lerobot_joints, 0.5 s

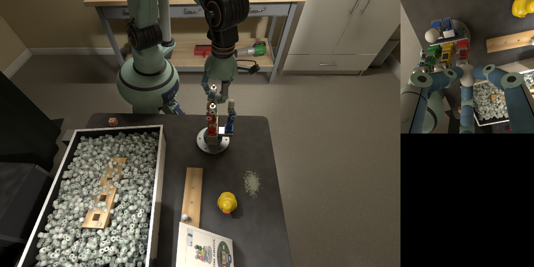R joints 22 12 94 1 68 82, 428 -178 354, -3 -3 -100, -25 -97 4, 16, tips 0 -15 146, 14 8 146, -15 9 146. Torso joints 273. Base. Camera 640 -603 802, -34 49 -81, 86 51 -5
{"j1.pos": 21.9, "j2.pos": 12.1, "j3.pos": 93.9, "j4.pos": 0.9, "j5.pos": 67.7, "j6.pos": 82.4, "grip.pos": 12, "thumb_x.pos": 0.0, "thumb_y.pos": -14.8, "thumb_z.pos": 146.1, "index_x.pos": 14.0, "index_y.pos": 8.1, "index_z.pos": 146.3, "middle_x.pos": -15.3, "middle_y.pos": 8.8, "middle_z.pos": 146.3, "t1.pos": 273.0, "forward.pos": 0.0, "left.pos": 0.0, "turn_left.pos": 0.0}

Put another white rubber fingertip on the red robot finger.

{"j1.pos": 21.8, "j2.pos": 10.9, "j3.pos": 97.4, "j4.pos": 1.0, "j5.pos": 65.8, "j6.pos": 82.8, "grip.pos": 1, "thumb_x.pos": 0.0, "thumb_y.pos": -10.8, "thumb_z.pos": 144.1, "index_x.pos": 8.0, "index_y.pos": 5.1, "index_z.pos": 143.3, "middle_x.pos": -9.3, "middle_y.pos": 5.8, "middle_z.pos": 143.3, "t1.pos": 272.9, "forward.pos": 0.0, "left.pos": 0.0, "turn_left.pos": 0.0}
